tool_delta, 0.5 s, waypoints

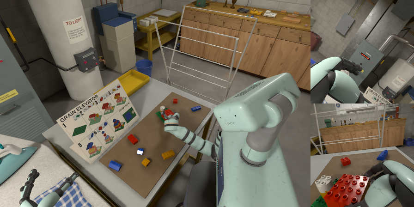R 83 844 803, -41 62 67, 85 0 52, 39, tips 15 3 104, 13 72 105, 5 37 54. L -240 397 191, 7 13 99, 100 -3 -7, 81, tips 13 10 103, 18 -89 104, 3 -89 105. Base. Camera 893, -1 68 74, 100 1 0

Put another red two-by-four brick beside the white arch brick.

R484500513500499500485t501544489i504459488m500501499 L500500500500500500500
